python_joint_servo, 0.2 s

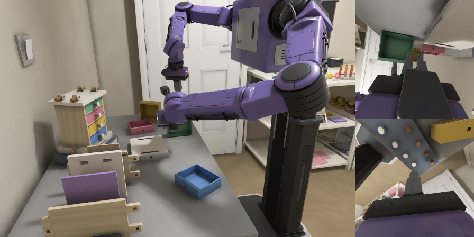R joints 105 45 55 125 62 88 -11, 365 -178 118, -8 -15 -98, 88 -48 0, 0. L joints 40 56 110 105 97 45 -80, 446 78 74, 8 -81 -57, 100 8 2, 15. Torso joints 791. Base. Camera 520 936 428, -12 -92 -36, -99 14 -3
right.servo_j([1.840, 0.788, 0.968, 2.179, 1.090, 1.544, -0.189])
right.gripper.move(0.000)
left.servo_j([0.702, 0.974, 1.923, 1.835, 1.697, 0.782, -1.389])
left.gripper.move(0.015)
torso.move(0.791)
base.move(0.000, 0.000, 0.000)

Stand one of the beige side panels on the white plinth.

right.servo_j([1.841, 0.789, 0.968, 2.180, 1.090, 1.545, -0.190])
left.servo_j([0.678, 1.143, 1.969, 1.992, 1.614, 0.616, -1.124])
left.gripper.move(0.025)
